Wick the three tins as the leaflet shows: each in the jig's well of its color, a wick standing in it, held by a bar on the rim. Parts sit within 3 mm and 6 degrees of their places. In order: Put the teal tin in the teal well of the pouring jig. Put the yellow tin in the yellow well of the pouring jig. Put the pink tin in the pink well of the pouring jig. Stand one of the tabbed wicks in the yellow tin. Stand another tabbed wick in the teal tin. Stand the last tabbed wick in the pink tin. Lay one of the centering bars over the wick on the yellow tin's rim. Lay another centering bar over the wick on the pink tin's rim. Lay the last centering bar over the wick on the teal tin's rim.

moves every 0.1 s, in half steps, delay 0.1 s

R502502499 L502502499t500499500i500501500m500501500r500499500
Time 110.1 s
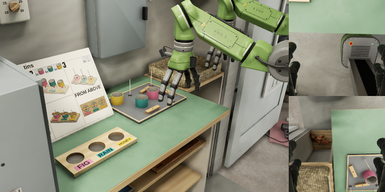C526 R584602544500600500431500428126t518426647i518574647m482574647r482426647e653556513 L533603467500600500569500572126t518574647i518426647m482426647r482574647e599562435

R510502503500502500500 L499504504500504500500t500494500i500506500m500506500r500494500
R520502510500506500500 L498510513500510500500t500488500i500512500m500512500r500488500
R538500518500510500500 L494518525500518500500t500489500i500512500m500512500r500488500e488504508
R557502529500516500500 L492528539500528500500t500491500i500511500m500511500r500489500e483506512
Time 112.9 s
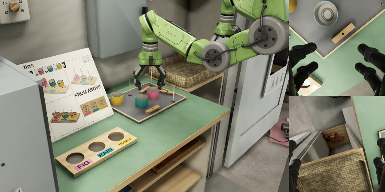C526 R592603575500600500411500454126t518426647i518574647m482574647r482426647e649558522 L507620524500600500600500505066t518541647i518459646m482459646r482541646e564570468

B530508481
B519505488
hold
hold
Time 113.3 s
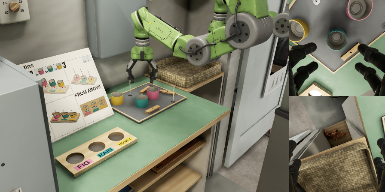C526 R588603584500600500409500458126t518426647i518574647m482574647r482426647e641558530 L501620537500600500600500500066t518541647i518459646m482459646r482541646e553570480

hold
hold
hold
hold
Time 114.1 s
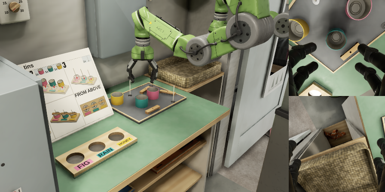C526 R589602584500600500409500458126t518426647i518574647m482574647r482426647e641558530 L501619536500600500600500500066t518541647i518459646m482459646r482541646e553570480

L500506500500506500500
L500512500500514500500
L500516500500522500500
L500520500500530500500
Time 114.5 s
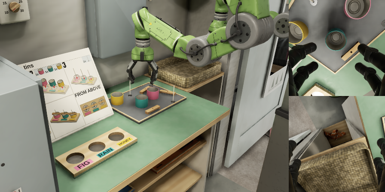C526 R589602584500600500409500458126t518426647i518574647m482574647r482426647e641558530 L501621536500600500600500493066t518541647i518459646m482459646r482541646e553570480

L500522500500534500500
L500524500500536500500
L500526500501536502500
L500526500501536502500
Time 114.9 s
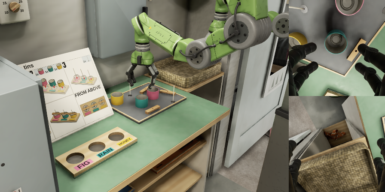C526 R589602584500600500409500458126t518426647i518574647m482574647r482426647e641558530 L501626537500600500595500468066t518541647i518459646m482459646r482541646e553572481

L500524500500536500500
L500522500500532500500
L500516500500524500500
L502510499500514500500
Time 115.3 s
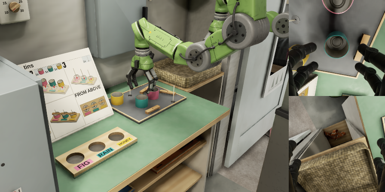C526 R589602584500600500409500458126t518426647i518574647m482574647r482426647e641558530 L501630537500600500584500445066t518541647i518459646m482459646r482541646e553575481

L502506499500506500500
L502504499
hold
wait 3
L501516497
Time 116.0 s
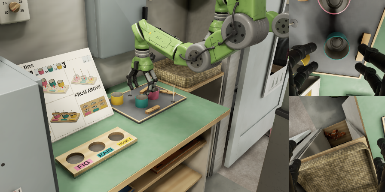C526 R589602584500600500409500458126t518426647i518574647m482574647r482426647e641558530 L501631537500600500581500442066t518541647i518459646m482459646r482541646e553575481

L501532497t500497500i500503500m500503500r500497500
L499544498503502501500t500498500
L500546500t500494499i500509499m500509499r500491499
L500540500501500502500t500499500i500501500m500501500r500499500
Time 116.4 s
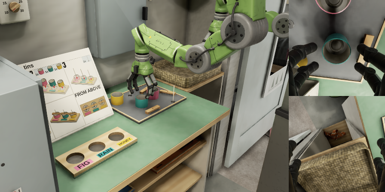C526 R589602584500600500409500458126t518426647i518574647m482574647r482426647e641558530 L501637537500600500581500441063t518539647i518461646m482461646r482539646e553577480

L502532499t500496500i500505500m500505500r500495500
L502518499t500500501i500499501m500499501r500501501
hold
Lt500501500
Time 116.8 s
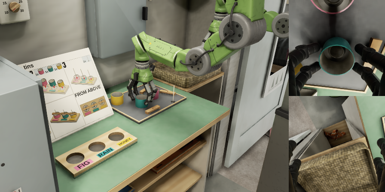C526 R589602584500600500409500458126t518426647i518574647m482574647r482426647e641558530 L501644537500600500581500441054t518536647i518465646m482465646r482535646e553578480

Lt500497500i500503500m500503500r500497500
Lt500495500i500505500m500505500r500495500
Lt500495500i500505500m500505500r500495500
Lt500495500i500505500m500505500r500495500
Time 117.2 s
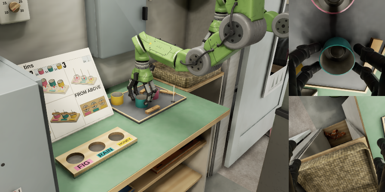C526 R589602584500600500409500458126t518426647i518574647m482574647r482426647e641558530 L501644537500600500581501441050t518533647i518467647m482467647r482533647e553578480

Lt500494500i500505500m500505500r500495500
Lt500494500i500506500m500506500r500494500
Lt500498499i500504499m500504499r500496499
Lt500495498i500509497m500509497r500492497
Lt500491497i500514496m500514496r500487496
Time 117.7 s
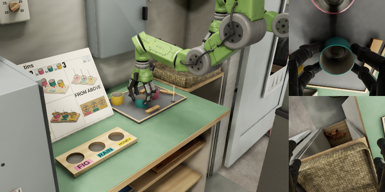C526 R589602584500600500409500458126t518426647i518574647m482574647r482426647e641558530 L501644537500600500581501441043t518529647i518470647m482470647r482529647e553578480

Lt500490497i500514496m500514496r500486496
Li500513497m500513497
hold
Lt500491498
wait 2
L499486494
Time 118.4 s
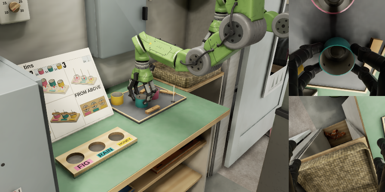C526 R589602584500600500409500458126t518426647i518574647m482574647r482426647e641558530 L501644537500600500581501441041t519529646i518471646m482472646r482529646e553578480

L496472484
L484472459
L471480432
L461490414
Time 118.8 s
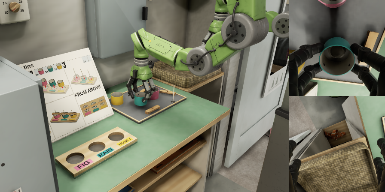C526 R589602584500600500409500458126t518426647i518574647m482574647r482426647e641558530 L499639533499600501581501441041t519529646i518471646m482472646r482529646e554578478

L458496409
L458498404e501510474
L458498404500500500500e499510478
Re500500500 L459498406e496506481
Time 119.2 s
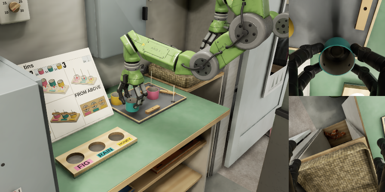C526 R589602584500600500409500458126t518426647i518574647m482574647r482426647e641559530 L490637513500600501581501441041t519529646i518471646m482472646r482529646e555579472

L456498405
L457500403
L458500404
L459498406
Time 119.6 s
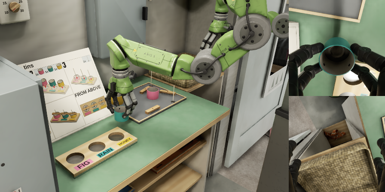C526 R589602584500600500409500458126t518426647i518574647m482574647r482426647e641559530 L480636493500600502581501441041t519529646i518471646m482472646r482529646e553579468

L457498407
L457498407
L457498407
L459500411
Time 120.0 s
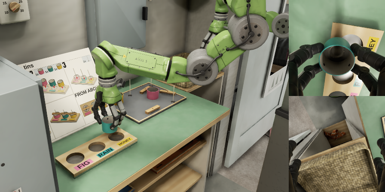C526 R589602584500600500409500458126t518426647i518574647m482574647r482426647e641559530 L471636472500600502581501441041t519529646i518471646m482472646r482529646e547579464

L465504421500500500500
L478512448
L489522476
L498518492
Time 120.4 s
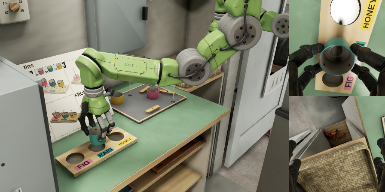C526 R589602584500600500409500458126t518426647i518574647m482574647r482426647e641559530 L464637456501600503581501441041t519529646i518471646m482472646r482529646e540577460

hold
hold
hold
hold
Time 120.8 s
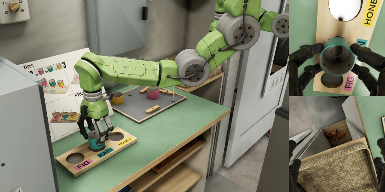C526 R589602584500600500409500458126t518426647i518574647m482574647r482426647e641559530 L463639455500600502581501441041t519529646i518471646m482472646r482529646e540578460

L500510500498498501500e501488502
L502518499e501490502
L502522499498500501500e501498502
L502522499t500493499i501510498m501510498r501490498e500506500
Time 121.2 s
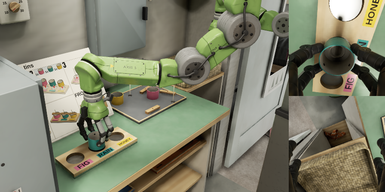C526 R589602584500600500409500458126t518426647i518574647m482574647r482426647e641558530 L463641455500600501581501442041t519529646i518471646m482472646r482529646e540576460

Re500498500 L500514500t500498499i500503499m500503499r500497499e500506500
Lt500501500i500499500m500499500r500501500
Lt500501500i500499500m500499500r500501500
Lt500502500i500498500m500498500r500502500
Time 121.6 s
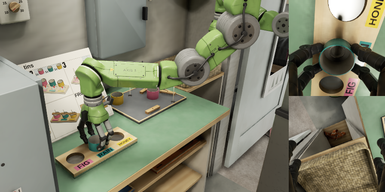C526 R589602584500600500409500458126t518426647i518574647m482574647r482426647e641558530 L463644455500600501581501442043t519530646i518470646m482471646r482530646e540577460

Lt500502500i500498500m500498500r500502500
Lt500505500i500495500m500494500r500505500
Lm500495500
hold
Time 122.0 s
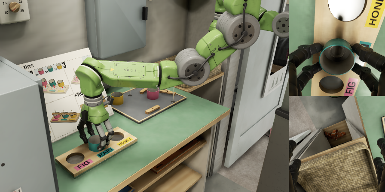C526 R589602584500600500409500458126t518426647i518574647m482574647r482426647e641558530 L463644455500600501581501442049t519533646i518468646m482468646r482532646e540577460

Li500498500
hold
hold
L502484499t499502500i500497500m500498500r500503500
L503464501
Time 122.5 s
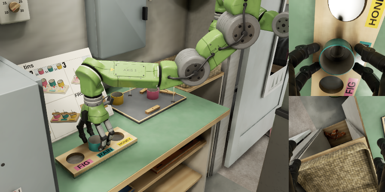C526 R589602584500600500409500458126t518426647i518574647m482574647r482426647e641558530 L463643455500600501581500442055t519536646i518464646m482464646r482535646e540577460

L505438504i500498500
L510418510t500503500i500498500m500497500r500502500
L522410522t500504500i500497500m500496500r500503500
L533412534
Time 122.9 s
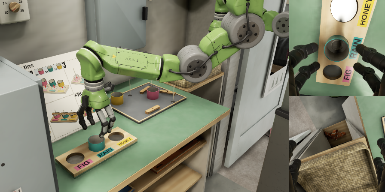C526 R589602584500600500409500458126t518426647i518574647m482574647r482426647e641558530 L464628457499600501581501442061t518538646i518462646m482462646r482538646e541574461

L545430553
L557448565
Re500498500 L564468574e547492515
L566486578e550496511
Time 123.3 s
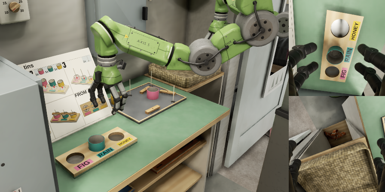C526 R589602584500600500409500458126t518426647i518574647m482574647r482426647e641558530 L475614469499600500581501442065t518541646i518460646m482459646r482540646e549570463

L563500584501500497500e544498510
L557506590
L544506595
L531506600
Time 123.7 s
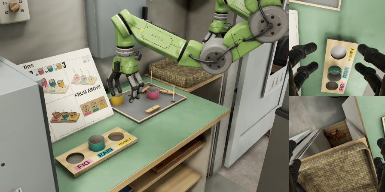C526 R589602584500600500409500458126t518426647i518574647m482574647r482426647e641557530 L487613487499600500581501442065t518541646i518460646m482459646r482540646e559570465

L512506603
L497506605
L480506603
L466506599
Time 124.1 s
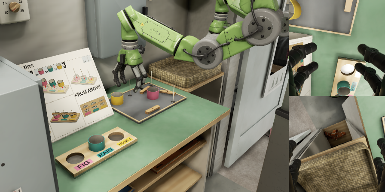C526 R589602584500600500409500458126t518426647i518574647m482574647r482426647e641557529 L489614509500600500581500442065t518541646i518460646m482459646r482540646e555568470

Re500498500 L456504598e435490559
L454506594
L454516590
L456532582
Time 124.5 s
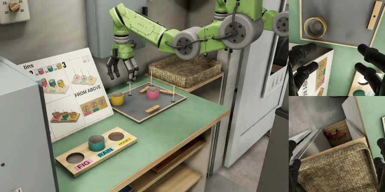C526 R589602584500600500409500458126t518426647i518574647m482574647r482426647e641557529 L480615530501600500581499442065t518541646i518460646m482459646r482540646e542565483

L467556564
L478568542
L488562520
L497542506
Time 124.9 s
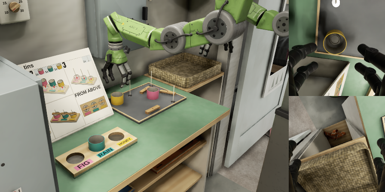C526 R589602584500600500409500458126t518426647i518574647m482574647r482426647e641557529 L473627542501600499581499442065t518541646i518460646m482459646r482540646e532563493

L502522499
hold
hold
hold
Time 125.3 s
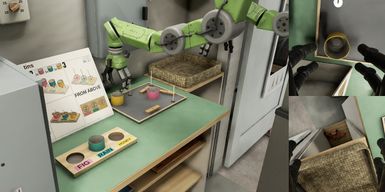C526 R589602584500600500409500458126t518426647i518574647m482574647r482426647e641557529 L473631543500600500581500442065t518541646i518460646m482459646r482540646e532565493

hold
L502502499
hold
L503502496
hold
L502502499
hold
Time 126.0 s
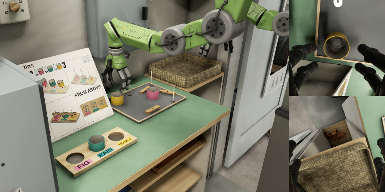C526 R589602584500600500409500458126t518426647i518574647m482574647r482426647e641557529 L473631543500600501581500442065t518541646i518460646m482459646r482540646e532565493

L502504499
L502516499
L500532500498500501500t500497500i500503500m500503500r500497500
L500542500
L500546500t500494500i500509500m500509500r500491500
